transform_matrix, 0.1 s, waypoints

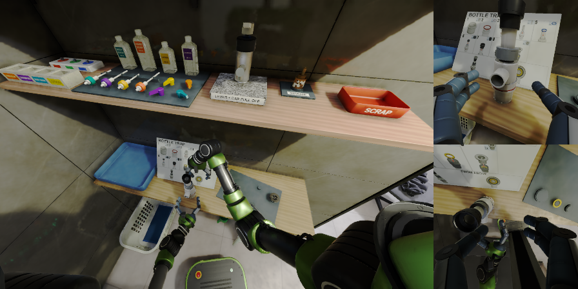R 524 40 253, 0 -3 -100, -14 -99 3, 60, tips 0 -39 145, 12 38 147, -12 38 146. L 465 119 98, 100 -4 -7, -4 -100 0, 89, tips 0 54 145, 12 -53 146, -12 -53 146. Base. Camera 111 -7 934, 68 -7 -73, -11 -99 0
right matrix: 0.990 -0.139 0.001 0.524 -0.139 -0.990 -0.026 0.040 0.005 0.026 -1.000 0.253; gripper: 0.060; thumb: 0.000 -0.039 0.145; index: 0.012 0.038 0.147; middle: -0.012 0.038 0.146
left matrix: 0.072 -0.036 0.997 0.465 -0.004 -0.999 -0.036 0.119 0.997 -0.002 -0.072 0.098; gripper: 0.089; thumb: 0.000 0.054 0.145; index: 0.012 -0.053 0.146; middle: -0.012 -0.053 0.146
base: 0.000 0.000 0.000

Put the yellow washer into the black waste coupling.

right matrix: 0.992 -0.124 0.002 0.514 -0.124 -0.992 -0.026 -0.001 0.005 0.026 -1.000 0.222
left matrix: 0.017 -0.036 0.999 0.468 0.004 -0.999 -0.036 0.119 1.000 0.004 -0.017 0.138; gripper: 0.090; thumb: 0.000 0.055 0.145; index: 0.012 -0.052 0.146; middle: -0.012 -0.052 0.146
base: 0.000 0.000 -0.001
